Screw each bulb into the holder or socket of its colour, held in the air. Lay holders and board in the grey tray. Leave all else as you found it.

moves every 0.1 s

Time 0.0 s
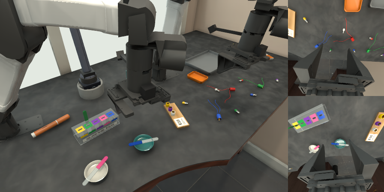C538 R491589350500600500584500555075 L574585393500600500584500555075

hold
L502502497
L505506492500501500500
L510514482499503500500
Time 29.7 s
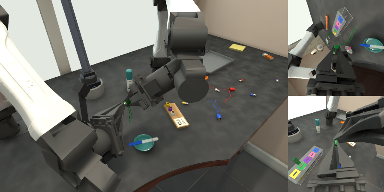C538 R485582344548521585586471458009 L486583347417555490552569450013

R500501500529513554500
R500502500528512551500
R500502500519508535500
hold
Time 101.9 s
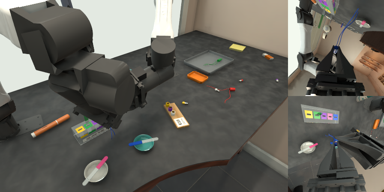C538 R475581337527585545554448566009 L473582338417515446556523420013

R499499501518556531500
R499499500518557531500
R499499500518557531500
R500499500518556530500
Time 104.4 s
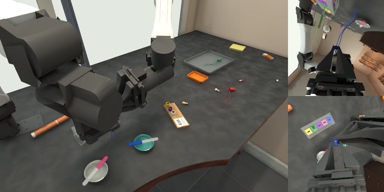C538 R475581337526585545579454541023 L473582338417515446556523420013

R500500500483445470500
R500500500483445471500
R500500499483445471500
R500501499483445471500
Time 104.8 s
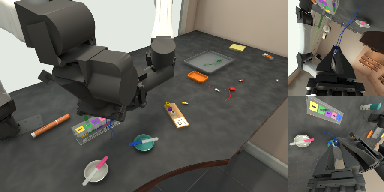C538 R475581337527585545511451586023 L473582338417515446556523420013

R501500499483444470500
R501499500483444470500
R501499500483445470500
R501500500483445470500
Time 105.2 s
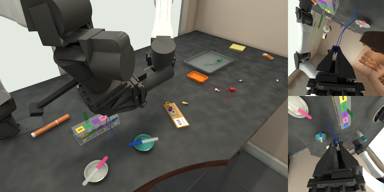C538 R475580337527585546434481573023 L473582338417515446556523420013

R501500499483445470500
R501499499482445469500
R501499500483448471500
R501499500488461479500
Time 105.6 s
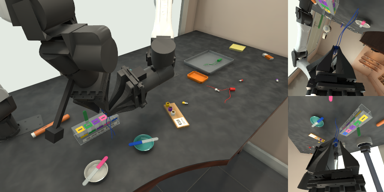C538 R476580337527584546404525511023 L473582338417515446556523420013

R501500501493476487485
R500500500497489494500
hold
hold
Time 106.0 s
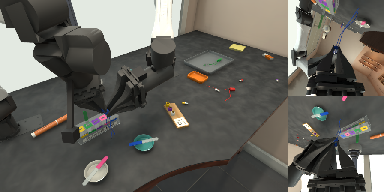C538 R476580337527584547407536489009 L473582338417515446556523420013

R499500500501504502497
R499500500506521511500
R499500500512540522500
R498500500516552529500
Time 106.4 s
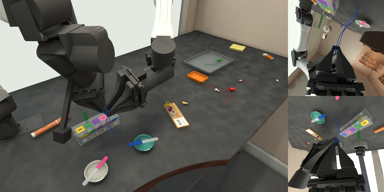C538 R476580337527584547404523514009 L473582338417515446556523420013

R498501500517555530500
R498501500517556531500
R498501500517556531500
R499500501517556531500
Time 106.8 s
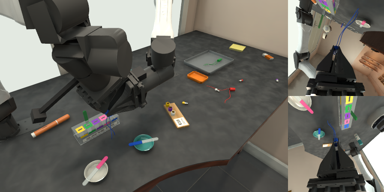C538 R476581337528584546438479576009 L473582338417515447556523420013

R499500501517556531500
R499500501518556531500
R499500501518556531500
R499499500518556531500
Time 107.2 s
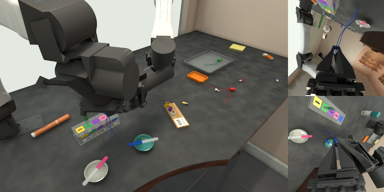C538 R475581337527585545516450585009 L473582338417515447556523420013

R499499500517556530500
R499499500518557531500
R500500501518556531500
R500500501518556530500
